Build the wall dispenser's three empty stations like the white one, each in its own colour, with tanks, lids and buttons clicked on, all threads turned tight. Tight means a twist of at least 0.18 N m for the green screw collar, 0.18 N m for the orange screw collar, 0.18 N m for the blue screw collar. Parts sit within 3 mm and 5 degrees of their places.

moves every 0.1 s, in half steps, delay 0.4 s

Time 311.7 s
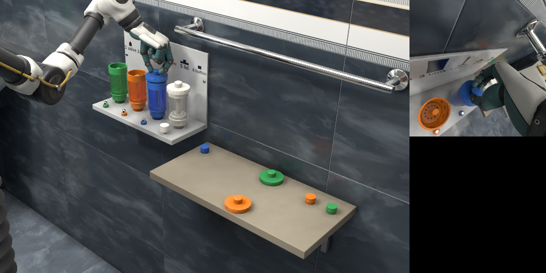C527 R470636617500600501600500494014t516533624i524562625m506562624r490543556l478542551e404625560

R497494500t501510497i499494498m500497499
R497492500t500504499i500498499m500499499
Rt500499500i500501500m500501500
Rt500497500i500503500m500503500
Rt500495500i500505500m500505500
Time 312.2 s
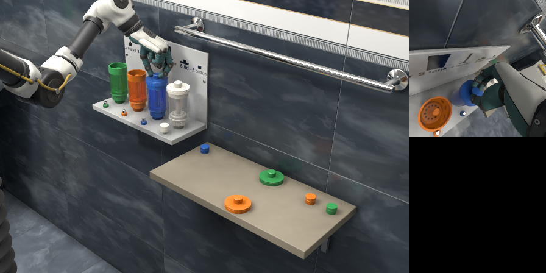C527 R470638617500600502600500494014t516533624i524562625m506562624r490543556l478542551e404626560

R499492498t500494500i500505500m500506500r500498504l500498504
R503482498m500503501r500499503l500499503
R510474497t500498500i500501500r500498507l501498506
R522478499r500499504
R529490498m501500500r500500504l500500503
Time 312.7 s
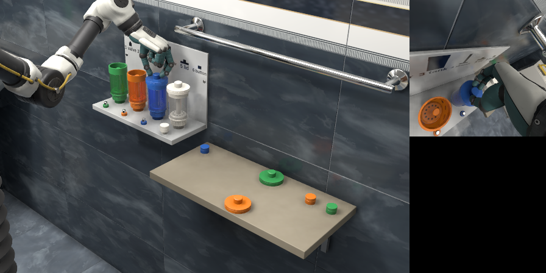C527 R470638617500600501600500494022t515529624i524566625m506566625r490543556l478542551e404626560

R522500499r500500502l500500502
R509506498r500500502l500500502
R497512500
R496516501r500500502
R496524501r500499501
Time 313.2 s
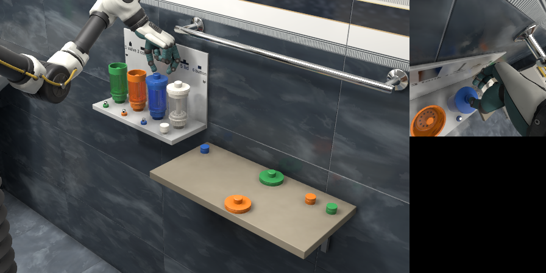C527 R475634617500600501600500494027t515526624i524568625m506568625r490541563l478540557e408623560

R497530500r500499501
R499530498t500498501
R499530498497500500500
hold
hold
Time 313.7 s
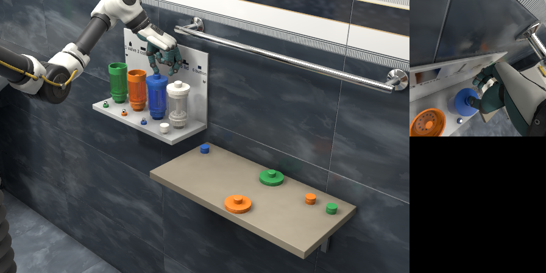C527 R476636617500600503600500494026t515527624i524568625m507568625r490541566l479539559e408624560

hold
R496532501t500498502
hold
Rt500497502
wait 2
R498508501t500496501
R497486500
R498474501t500495501
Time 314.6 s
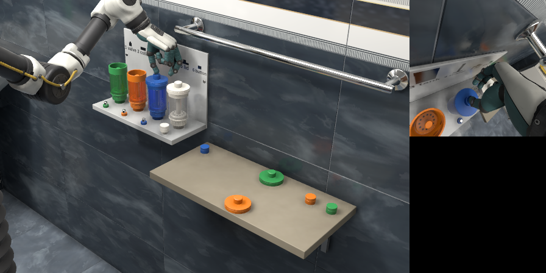C527 R476636617500600504600500494026t515527625i524568625m507568625r490540566l479539559e409624560

R493468498t500497500i500501500m500501500
R478474481499502498500t500500499
R467482460499506498500t500502499
R460492438499510498500
R463502422500510500500
R487516414500510500500
